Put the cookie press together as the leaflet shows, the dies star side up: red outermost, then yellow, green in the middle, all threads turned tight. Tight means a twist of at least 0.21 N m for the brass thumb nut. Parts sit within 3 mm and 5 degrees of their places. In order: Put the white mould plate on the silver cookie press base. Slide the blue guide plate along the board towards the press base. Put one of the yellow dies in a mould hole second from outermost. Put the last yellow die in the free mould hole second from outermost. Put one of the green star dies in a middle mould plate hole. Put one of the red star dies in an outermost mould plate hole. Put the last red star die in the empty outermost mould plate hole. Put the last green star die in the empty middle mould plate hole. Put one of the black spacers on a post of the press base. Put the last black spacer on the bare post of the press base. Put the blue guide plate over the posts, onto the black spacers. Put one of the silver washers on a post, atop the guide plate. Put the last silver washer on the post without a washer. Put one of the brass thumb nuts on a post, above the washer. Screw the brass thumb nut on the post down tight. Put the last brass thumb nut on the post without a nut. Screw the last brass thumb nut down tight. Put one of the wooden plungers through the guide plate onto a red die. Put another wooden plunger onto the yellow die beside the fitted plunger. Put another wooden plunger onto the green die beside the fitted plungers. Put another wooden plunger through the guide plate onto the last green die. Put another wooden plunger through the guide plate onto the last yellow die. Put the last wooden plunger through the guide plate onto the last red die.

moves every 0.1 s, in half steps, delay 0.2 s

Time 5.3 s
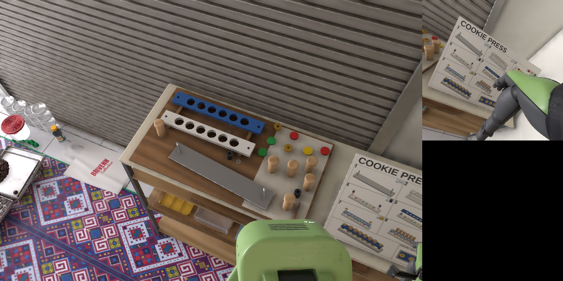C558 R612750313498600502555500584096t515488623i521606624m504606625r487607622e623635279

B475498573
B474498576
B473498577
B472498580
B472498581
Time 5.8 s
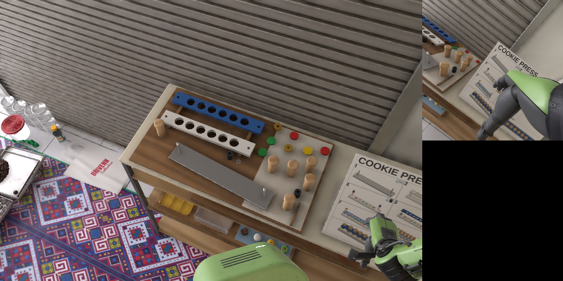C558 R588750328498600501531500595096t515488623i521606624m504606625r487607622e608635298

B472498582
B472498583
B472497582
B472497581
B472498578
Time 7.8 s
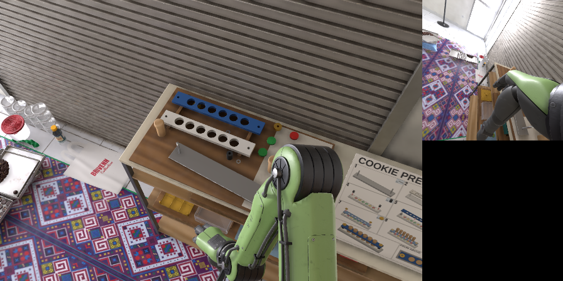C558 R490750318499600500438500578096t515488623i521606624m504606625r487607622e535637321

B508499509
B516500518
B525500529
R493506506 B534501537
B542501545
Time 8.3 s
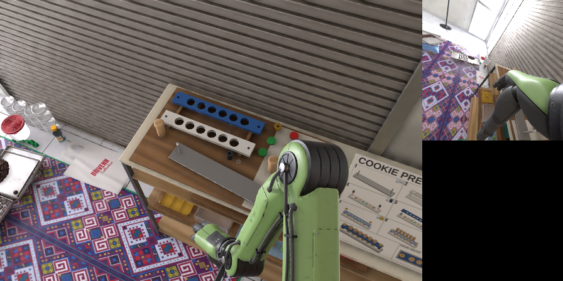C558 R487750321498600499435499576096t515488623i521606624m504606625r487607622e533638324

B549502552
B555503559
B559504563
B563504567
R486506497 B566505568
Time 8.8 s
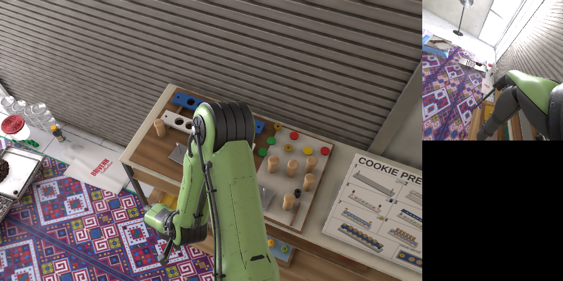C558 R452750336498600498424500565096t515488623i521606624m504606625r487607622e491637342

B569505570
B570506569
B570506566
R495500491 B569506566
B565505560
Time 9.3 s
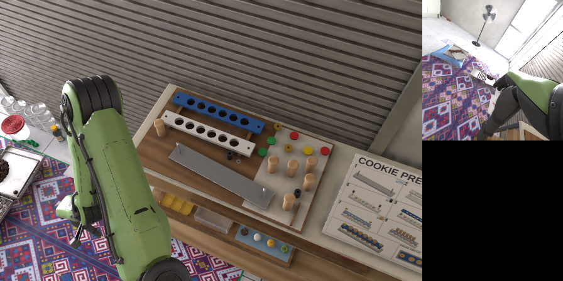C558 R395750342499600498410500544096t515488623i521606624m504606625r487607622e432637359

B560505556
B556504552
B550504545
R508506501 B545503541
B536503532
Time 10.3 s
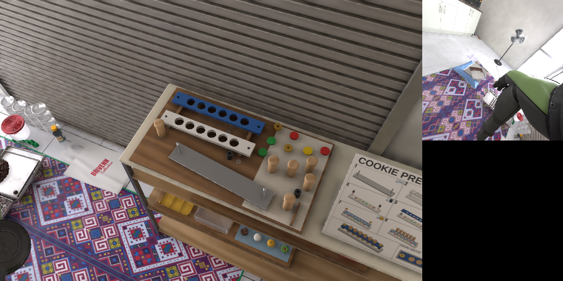C558 R313749325499600498400500510096t515488623i521606624m504606625r487607622e343638359

B500502490
B502502484
B503501477
B504501469
B505501462
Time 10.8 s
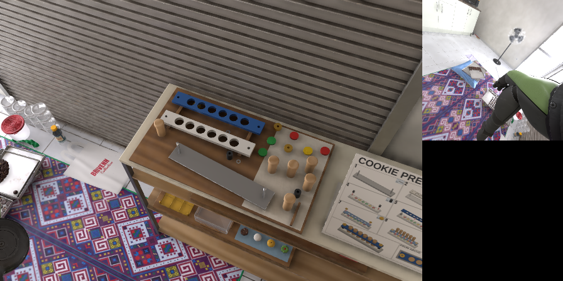C558 R313750328499600498401499512096t515488623i521606624m504606625r487607622e345639362

B506501456
B507501449
R501506498 B508501443
B508501437
B509501433
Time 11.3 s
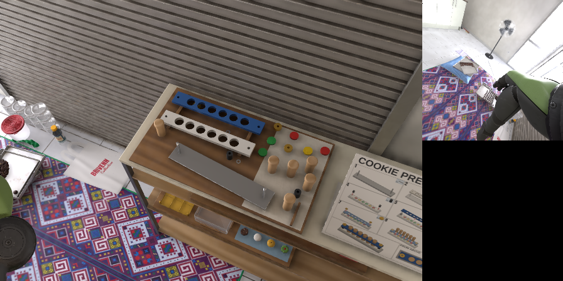C558 R322750342499600498404500526096t515488623i521606624m504606625r487607622e358638370

B510501429
R500506498 B511501423
B511501420
B511501416
B511501414
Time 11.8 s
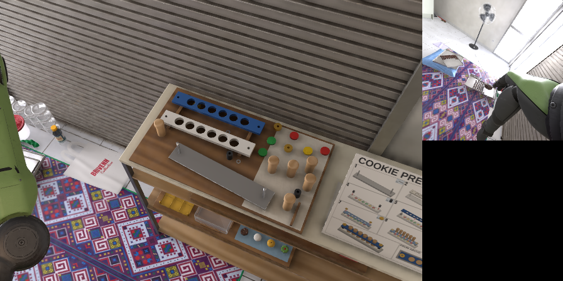C558 R341750361499600498413500549096t515488623i521606624m504606625r487607622e383639380

B512501412
B512500411
B512500408
B512500410
B512500411
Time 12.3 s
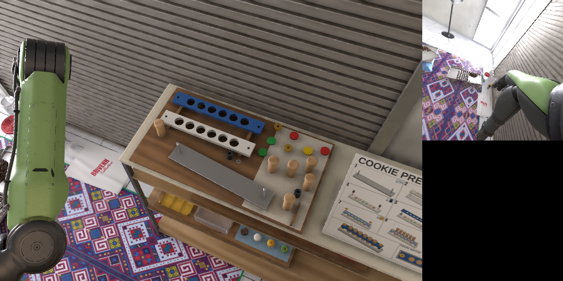C558 R370750378498600499432500573096t515488623i521606624m504606625r487607622e416639382

B512500411
B512500412
B512500414
B511500417
B511501420
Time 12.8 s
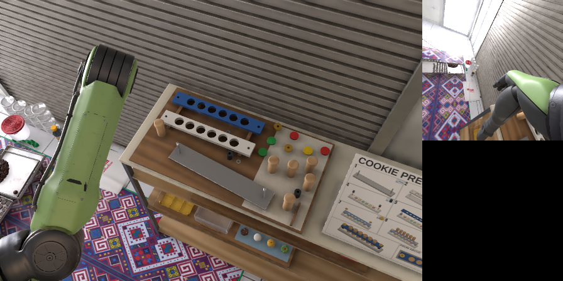C558 R404750385498600499458500591096t515488623i521606624m504606625r487607622e449639375

B510501425
B510501428
B509501433
B509501438
B508501444
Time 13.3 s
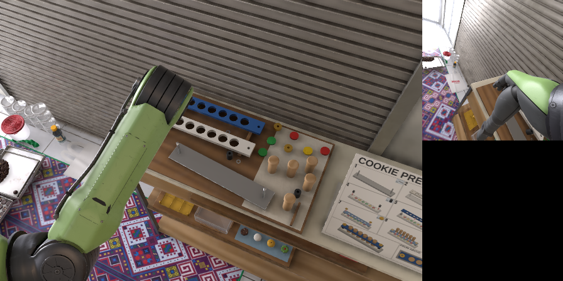C558 R434750382498600500485500599096t515488623i521606624m504606625r487607622e475639360

B507501449
B507501456
R496504499 B506501464
B505501470
B504501478
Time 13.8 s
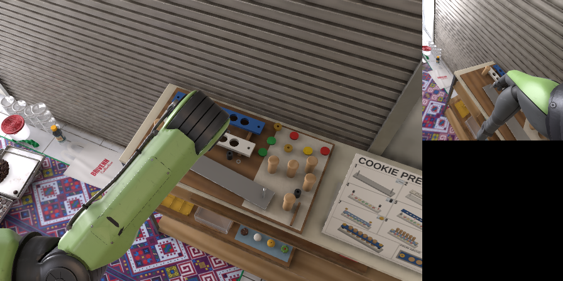C558 R454750375498600501504500600096t515488623i521606624m504606625r487607622e490639345

R497506501 B503501485
R496506502 B502501493
hold
hold
hold
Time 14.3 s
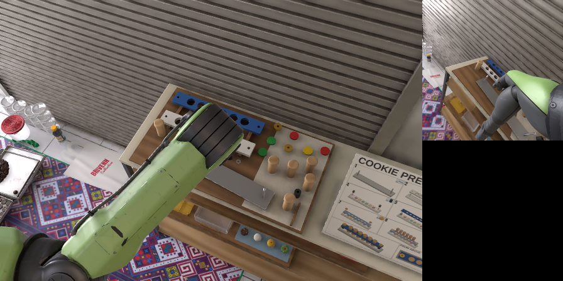C558 R461750371498600501512500599096t515488623i521606624m504606625r487607622e494638339

hold
hold
B500500500 E498500
E484498
E458494
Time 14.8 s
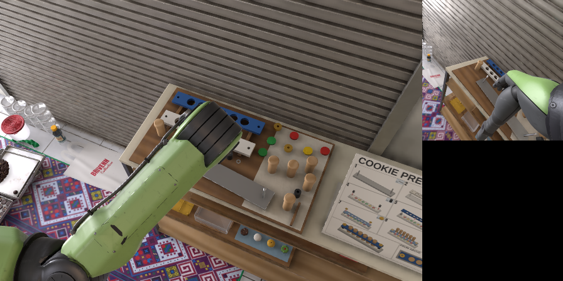C558 R461750372498600501512500599096t515488623i521606624m504606625r487607622e494638340

E425490
E394486
E371482
E358480
E357480
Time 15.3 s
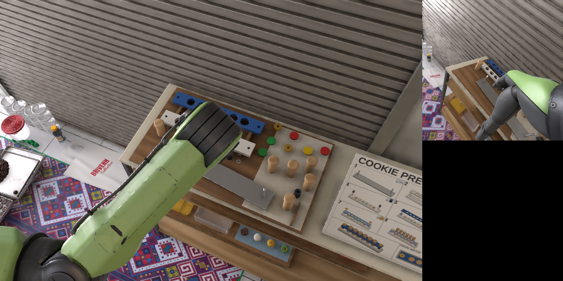C558 R461750372498600501512500599096t515488623i521606624m504606625r487607622e494638340

E367482
E389485
E420490
hold
hold
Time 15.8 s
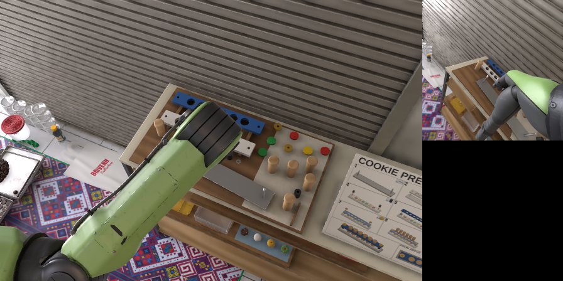C558 R461750372498600501512500599096t515488623i521606624m504606625r487607622e494638340

hold
hold
hold
hold
hold
hold
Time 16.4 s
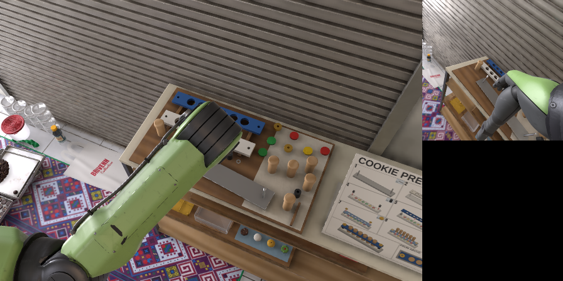C558 R461750372498600501512500599096t515488623i521606624m504606625r487607622e494638340

Rr500497501
Ri501500500m501500500r500476499
Ri502500500m502500500r501442481
Ri502500500r502441455
Rr503464450
Rr502490468
hold
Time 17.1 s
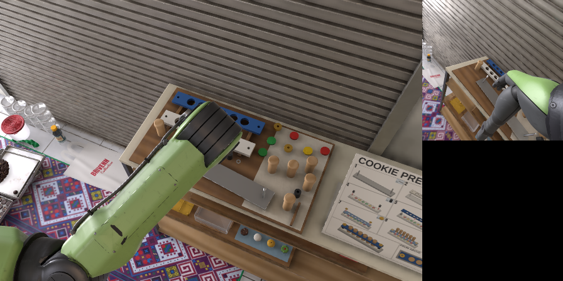C558 R461750372498600501512500599096t515488623i523605624m506606625r489543590e494638340

Rr500500494
R504504502501500502500t500505501i500491501m500494500
R523502507506502505500t500512501i500485501m500488500
R540498512512504509500t500512501i501486500m500488500
R548498513516504511500t500513500i501490500m500488500
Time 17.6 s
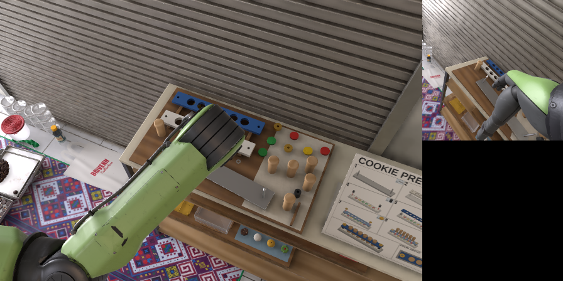C558 R462749372497600501512499599095t515491624i523599625m506603625r490540566e495639338

R549498518519506511500t500505500m500495500
R544496521522506508500t500506500m500495500
R541496524523508507500t500504500i500498500m500498500
R544496524525510506500t500501500i499500500m500499500
R548498526526510505500t500504500i499498500m500498500
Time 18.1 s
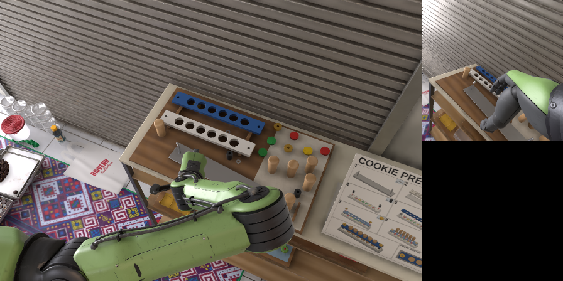C558 R475747377488598519518484597067t515505624i524586626m506589625r490540566e515655308

R548502529528512504500t500501500i500501500
R547504532527516502500
R544508534526518500500t500499500
R543512540526520500500
R543518545523524500500
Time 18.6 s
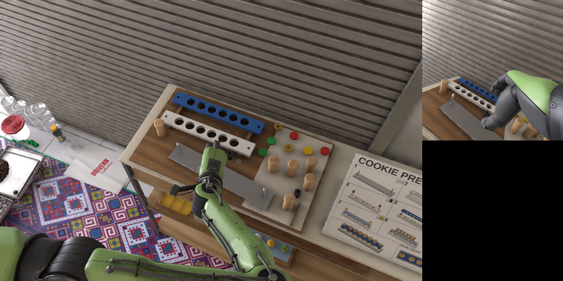C558 R489746386489590543530462587063t515508624i524586625m506587625r490540566e518686282

R541526552519526498500
R534536560512526499500
R527544570506526501500
R514550583498524501500
R502554590490520503500
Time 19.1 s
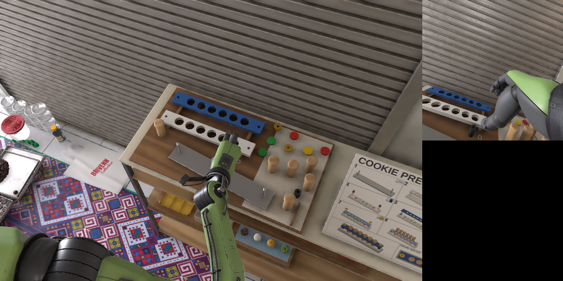C558 R500752400501581558548448571064t515508624i524586625m506587625r490540566e500726279

R488552593482514504500
R479548590475508504500
R469546587470502503500
R458542583464496503500
R450536576457490503500
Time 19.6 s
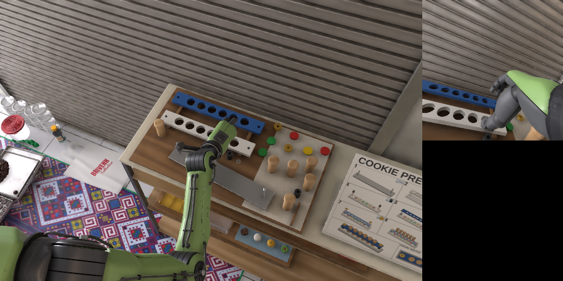C558 R498767424505589545559461571064t515508624i524586625m506587625r490540566e474746308

R449530568454484503500
R451532551456480502500
R459538532463480501500
R475542514480486500500
R490540503493494501500
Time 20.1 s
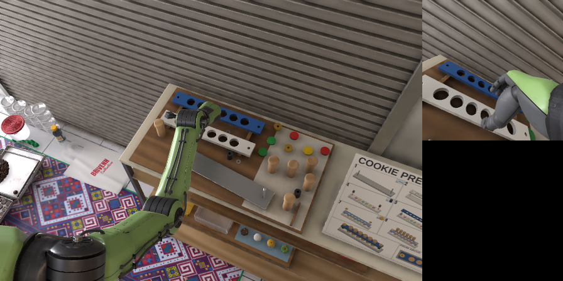C558 R484777440500600506548495588064t515508624i524587625m506587625r490540566e459737341

R497524500
R500508503
hold
hold
hold
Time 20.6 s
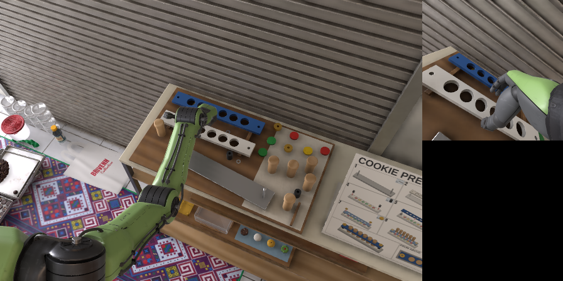C558 R482783441499600500544500590064t515508624i524587625m506587625r490540566e457732347

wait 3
R500504500
hold
hold
R505516496
R508530494500498497500
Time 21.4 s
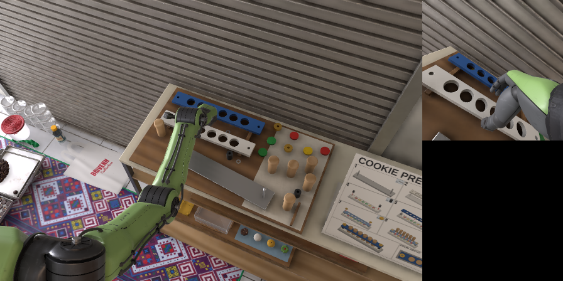C558 R482783441499600500544500590064t515508624i524587625m506587625r490540566e457732347

R506536495
R503532498500500500500
R500518500
hold
R498502501
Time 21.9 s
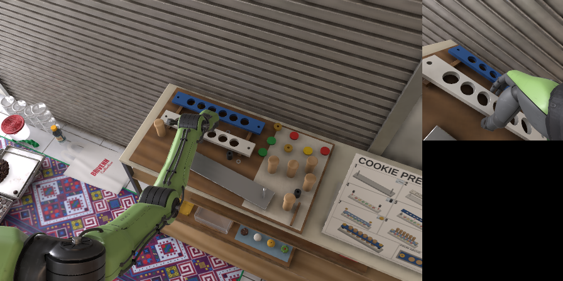C558 R484790440500600500544500590064t515508624i524587625m506587625r490540566e457733346

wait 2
Rt500505500i500495500m501495500
hold
Rt500505500i500495500m500495500
Rt500504500i500495500m500495500
Rt500504500i500495500m500495500
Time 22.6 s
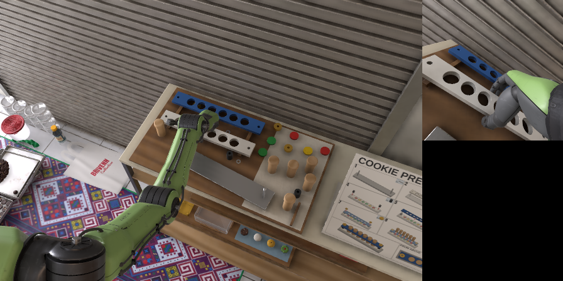C558 R483790440500600500544500590056t515512624i524582625m507582625r490540566e457733347

Rt500504500i500495500m500495500
Rt500504500i500498500m500498500
Rt501517498i499493499m500493498r500501498
Rt502528494i499487498m499487496r500500497
Rt502531492i498485497m499485495r500500497
R500492500t502532491i498483496m499483495r500500497
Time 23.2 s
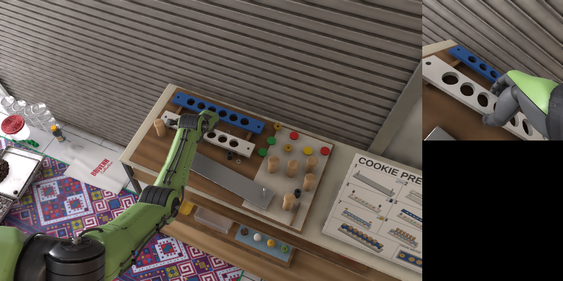C558 R483790440500600500544500590047t515515625i524578625m507578625r490540565e457733347

R498470501r500500497
R500444503499500498500i499483497r500500497
R500420503r500501497
R500414503499500498500
R500426500499500498500r500501497
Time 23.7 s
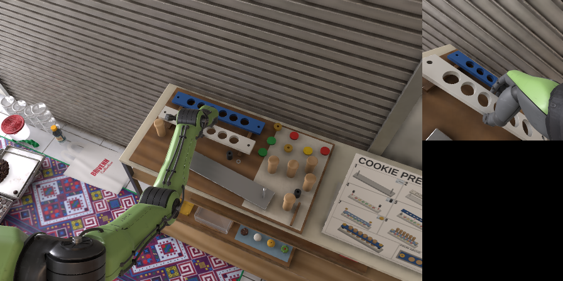C558 R483782440500600500544500590046t515516624i523577625m506577625r490540560e458733346

R500452500499500498500
R498480501
Rr500501499
hold
hold
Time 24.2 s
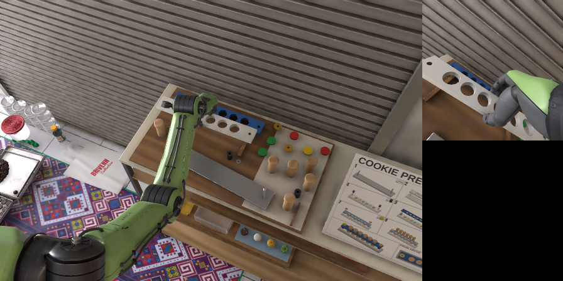C558 R484768440502600499544500590046t515516624i523577625m506577625r490542556e459732347

hold
B500500499
B500500492
B500500478
R502500499 B500500462
R503500497 B500500448
